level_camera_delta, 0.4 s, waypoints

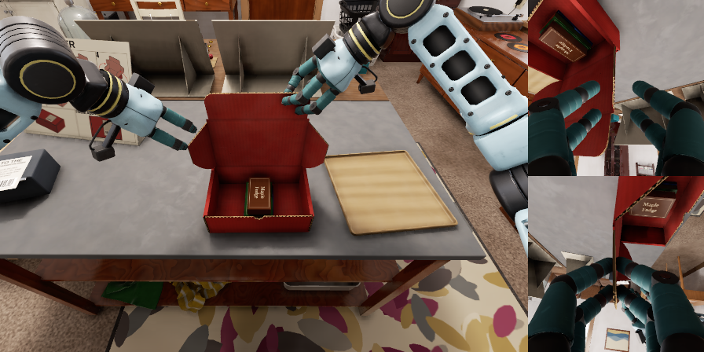R 60 263 423, -64 76 9, 1 12 -99, 0, tips 18 -7 130, 19 5 131, -19 5 130, -19 -7 130. L -168 293 370, 33 81 48, -82 -1 58, 34, tips 19 25 131, 19 -25 131, -19 -25 131, -19 25 131. Base. Head 0 49. Camera 1311, 0 75 66, 100 0 0

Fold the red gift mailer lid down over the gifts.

R502516453576500501500t500528479i500460462m500460463r500541463 L501499499500500500501t500500500i500500500m500499500r500501500 B500500500
